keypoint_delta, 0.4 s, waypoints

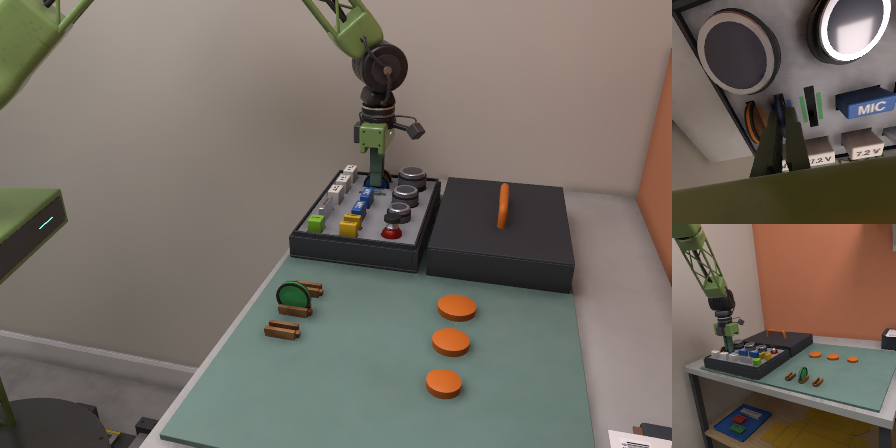R 77 457 1103, 0 100 0, -27 0 -96, 7. Base. Camera 1332, 0 44 90, 100 1 0

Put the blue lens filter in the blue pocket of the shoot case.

R500500500503500510498500490 B500500500
